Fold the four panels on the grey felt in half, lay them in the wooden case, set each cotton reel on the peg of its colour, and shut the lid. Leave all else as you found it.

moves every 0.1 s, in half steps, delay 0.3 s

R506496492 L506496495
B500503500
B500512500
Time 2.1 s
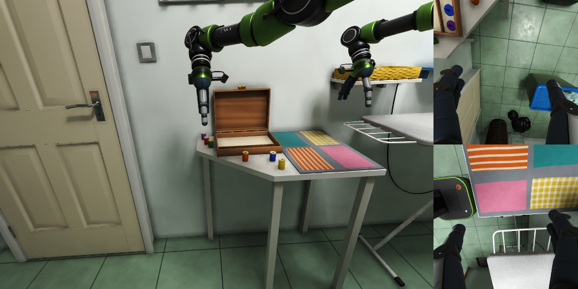C523 R638544450500600500494500600126t500425646i512574647m488574647e677462395 L488544413500600500506500400126t500575645i512426647m488426647e548473370

B500525500
B500537500
B500546500
B500551500
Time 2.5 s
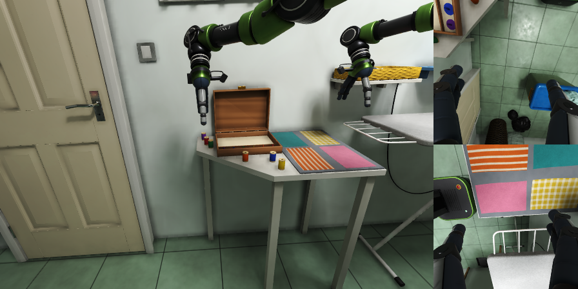C523 R636544450500600500494500600126t500425646i512574647m488574647e675463394 L487544413500600500506500400126t500575645i512426647m488426647e546472370

B500552499
B500549499
B500543500
B500534500
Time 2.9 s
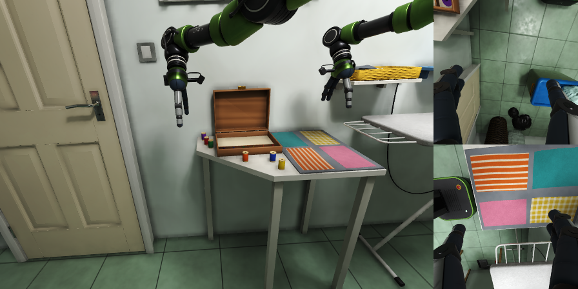C523 R616544449500600500494500600126t500425646i512574647m488574647e658463393 L466545412500600500506500400126t500575645i512426647m488426647e529472369

B500523500
B500511500
hold
hold
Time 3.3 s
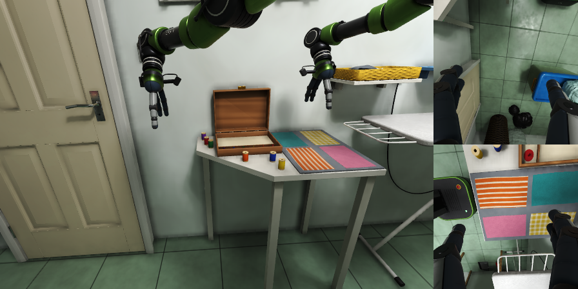C523 R599544448501600500494500600126t500425646i512574647m488574647e640463392 L450545411501600500506500400126t500575645i512426647m488426647e511472368

hold
hold
hold
hold
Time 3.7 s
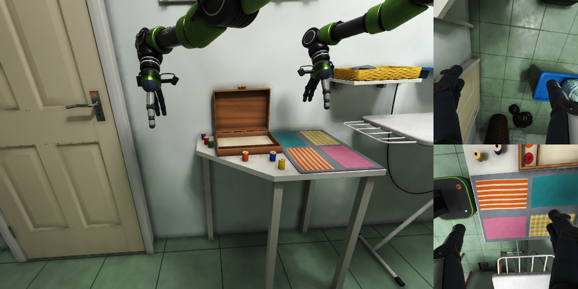C523 R599544448500600500494500600126t500425646i512574647m488574647e638463392 L449544411500600500506500400126t500575645i512426647m488426647e509473368

hold
hold
hold
hold
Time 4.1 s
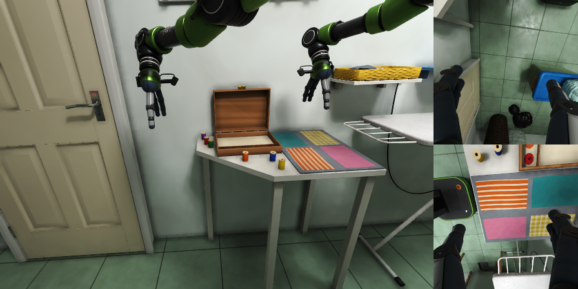C523 R598544448500600500494500600126t500425646i512574647m488574647e637463392 L449545411500600500506500400126t500575645i512426647m488426647e508472368

hold
hold
R502496494502498504500t500503500i500497500m500497500
R500496500504494505500t500511500i500489500m500489500
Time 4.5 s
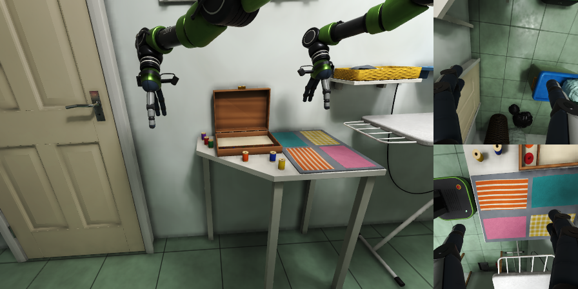C523 R599544448500600500494500600126t500425646i512574647m488574647e637463392 L449544411500600500506500400126t500575645i512426647m488426647e508472368

R498496506507490510500t500512500i500488500m500488500
R496498509508484513500t500511499i500489499m500489499
R489498514511480518500t500510499i500490499m500490499e508532496
R487496518513476522500t500511500i500489500m500489500e510548493
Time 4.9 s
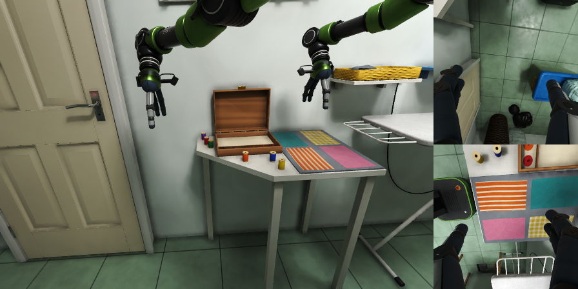C523 R598544448499600500493499600123t500429646i512569647m488569647e637462392 L449544411500600500506500400126t500575645i512426647m488426647e508472368

R482494521515472526500t500512500i500488500m500488500e512546491 Le498492503
R482492524517468528500t500513500i500487500m500487500
R481490526518464529500t500512500i500488500m500488500
R482488524520462527500t500512500i500488500m500488500
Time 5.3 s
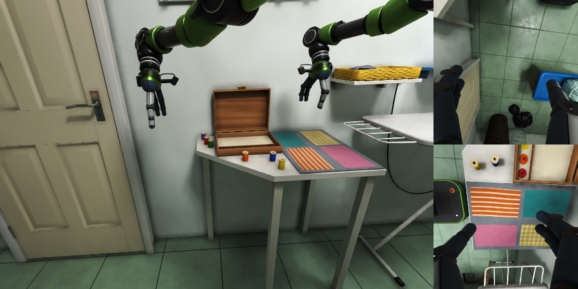C523 R595544452488599506482492598090t500445645i512553647m488553647e638466392 L449544411500600500506500400126t500575645i512426647m488426647e508472368

R483486522520460527500t500512500i500488500m500488500
R483486520521460526500t500512500i500488500m500488500
R487484518521460526500t500503500i500498500m500498500
R488482516522460524500t500513497i500490498m500490498
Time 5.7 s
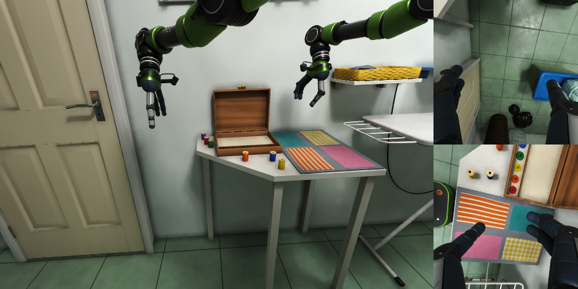C523 R591543457471595511465479591061t500460646i512539647m488539647e640471391 L449544411500600500506500400126t500575645i512426647m488426647e508472368

R490482513522458521500t500502500i500499500m500499500
R490480510522458521500t500512497i500490498m500490498
R492480507523458520500t500499501i500499501m500499501
R495480506521458518500t500507498i500494499m500494499
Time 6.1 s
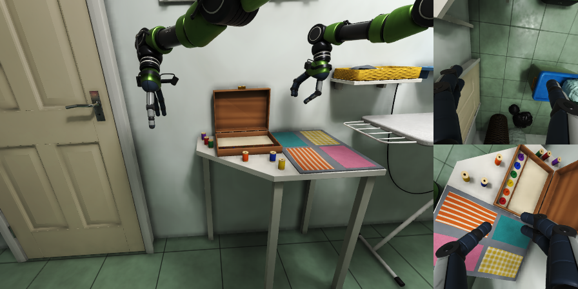C523 R588541461457589513451465580045t500469645i512531646m488531646e642475390 L449544411500600500506500400126t500575645i512426647m488426647e508472368

R496480505522458517500t500496502i500502501m500502501
R500480503522456514500
R502480501522456514500
R506480499523456512500
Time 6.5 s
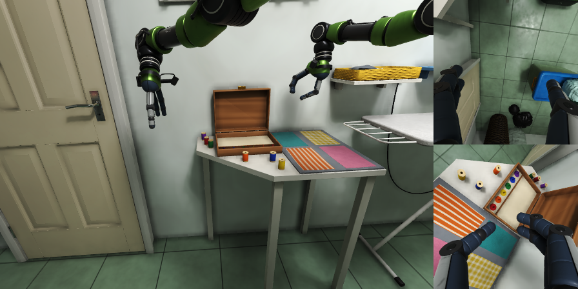C523 R585538463443582511438448559031t500477644i512524646m488524646e644480389 L449544411500600500506500400126t500575645i512426647m488426647e508472368

R507482498523456512500
R509482494524456511500
R512482494524456508500
R515484494524456505500
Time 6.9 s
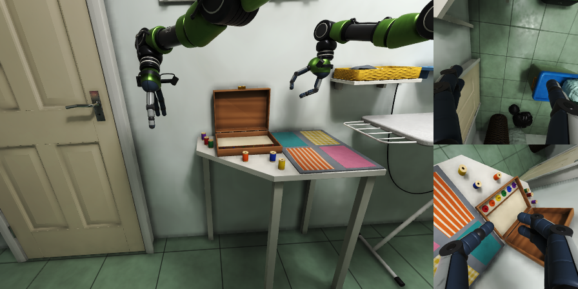C523 R585535464435576506430438536037t500472646i512527646m488527646e646482388 L449544411500600500506500400126t500575645i512426647m488426647e508472368

R518484493524456505500
R519486492522456504500
R523488490523456502500
R524488491524456501500
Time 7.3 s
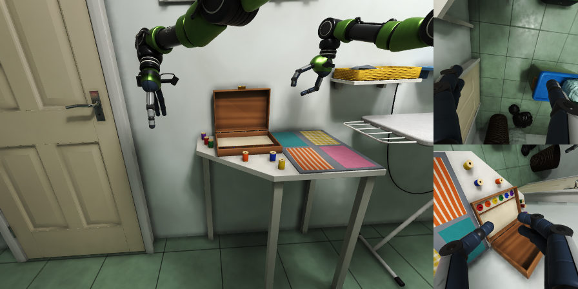C523 R586532463431572499428431509037t500472646i512527646m488527646e648487386 L449544411500600500506500400126t500575645i512426647m488426647e508472368

R527488490524456498500
R530490490524456498500
R533490490525456496500
R536492489524454495500
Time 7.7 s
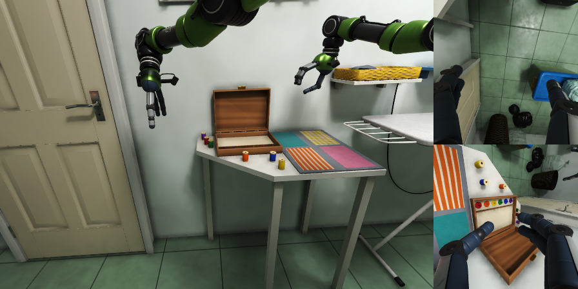C523 R590530462431572491430431482037t500472646i512527646m488527646e650490385 L449544411500600500506500400126t500575645i512426647m488426647e508472368

R537494490525456494500
R539492492523456492500
R542494491524458491500
R543494492524456488500
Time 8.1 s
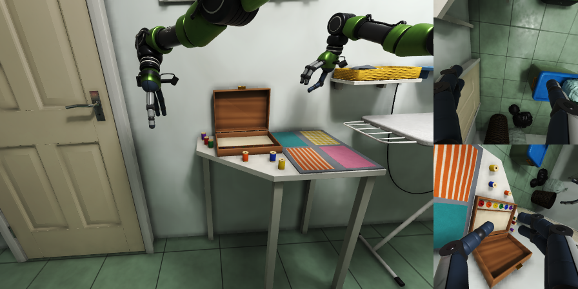C523 R595529461436575484436437456037t500472646i512527646m488527646e652494383 L449544411500600500506500400126t500575645i512426647m488426647e508472368

R546494495524458488500
R548496496524458485500
R550494497524458485500
R551494496523458482500
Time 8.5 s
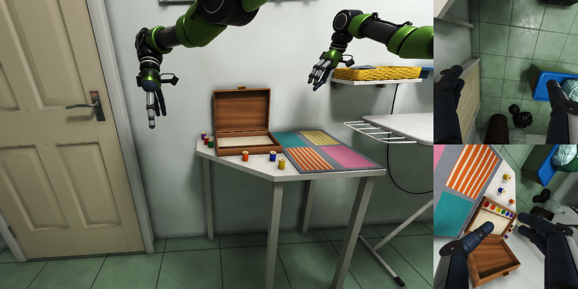C523 R601528460445581480446448434037t500472646i512527646m488527646e653497381 L449544411500600500506500400126t500575645i512426647m488426647e508472368

R552494497523460482500
R554492498524460481500
R556490502523462480500
R559490502524462478500
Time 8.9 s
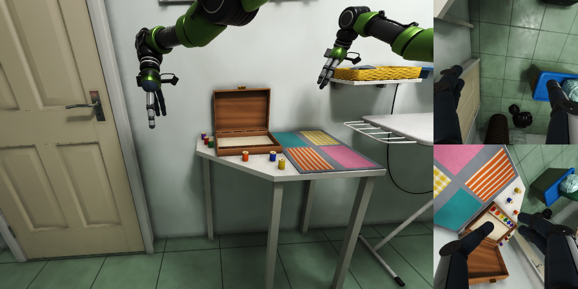C523 R608528460455587480458460418037t500472646i512527646m488527646e655500380 L449544411500600500506500400126t500575645i512426647m488426647e508472368

R558488503522462477500
R558488503522464477500 L506496495
R555488504521466476500
R552486504520470477500
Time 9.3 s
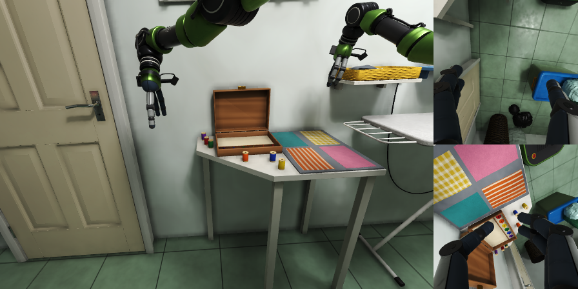C523 R617527460470594483474475407037t500472646i512527646m488527646e657503377 L449544411500600500506500400126t500575645i512426647m488426647e508472368

R548486503517474480500
R542488504516478482500
R536488502512482484500
R532488501511484486500
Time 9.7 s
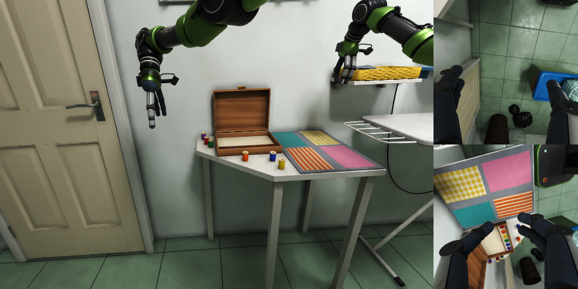C523 R627525461487599491492490401037t500472646i512527646m488527646e659506375 L449544411500600500506500400126t500575645i512426647m488426647e508472368

R526490502508486489500
R522492501507490490500
hold
hold
